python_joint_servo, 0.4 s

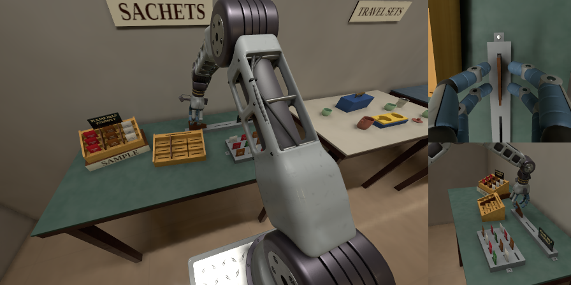R joints -3 47 75 14 59 -4, 971 94 81, -1 21 -98, 100 0 -1, 24, tips 18 -20 146, 18 20 146, -18 20 146, -18 -20 146. Torso joints 370. Camera 306 168 527, 71 -20 -68, -27 -96 0
arm.servo_j([-0.061, 0.818, 1.310, 0.248, 1.021, -0.069])
arm.gripper.move(0.024)
arm.move_thumb(0.018, -0.020, 0.146)
arm.move_index(0.018, 0.020, 0.146)
arm.move_middle(-0.018, 0.020, 0.146)
arm.move_ring(-0.018, -0.020, 0.146)
torso.move(0.370)

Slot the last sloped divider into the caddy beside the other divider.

arm.servo_j([-0.062, 0.826, 1.320, 0.251, 1.000, -0.075])
arm.gripper.move(0.023)
arm.move_thumb(0.018, -0.019, 0.146)
arm.move_middle(-0.018, 0.019, 0.146)
arm.move_ring(-0.018, -0.019, 0.146)
